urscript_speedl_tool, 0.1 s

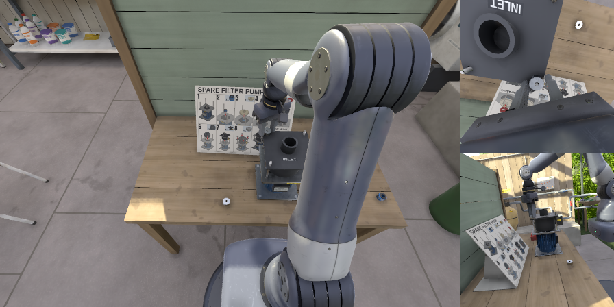R 129 545 496, -1 100 -1, -89 -1 -45, 36. Base. Camera 799, 0 81 59, 100 0 0

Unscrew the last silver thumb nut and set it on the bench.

speedl(in_tool([0.000, 0.000, 0.000, -0.02, 0.00, -0.63]), a=5)
rq_move(255)
set_base([0.000, 0.000, 0.00])
